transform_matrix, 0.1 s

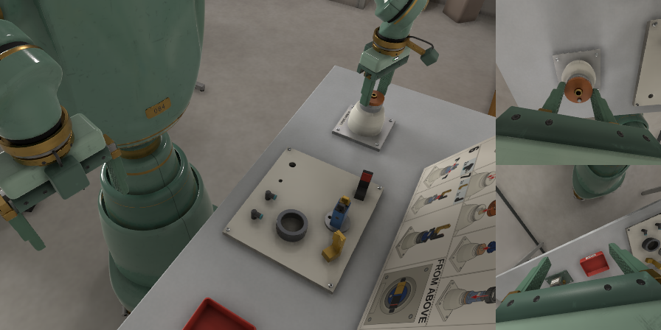R 348 -250 226, 0 0 -100, 0 100 0, 110. L 413 399 91, 0 1 -100, -12 -99 -1, 49. Base. Camera 703 -303 635, -47 48 -74, 71 70 0
right matrix: -1.000 0.000 0.001 0.348 0.000 1.000 0.000 -0.250 -0.001 0.000 -1.000 0.226; gripper: 0.110
left matrix: 0.993 -0.118 0.003 0.413 -0.118 -0.993 0.005 0.399 0.003 -0.005 -1.000 0.091; gripper: 0.049
base: 0.000 0.000 0.000

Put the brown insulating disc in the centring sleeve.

left matrix: 0.993 -0.118 0.003 0.413 -0.118 -0.993 0.005 0.399 0.002 -0.006 -1.000 0.091; gripper: 0.063
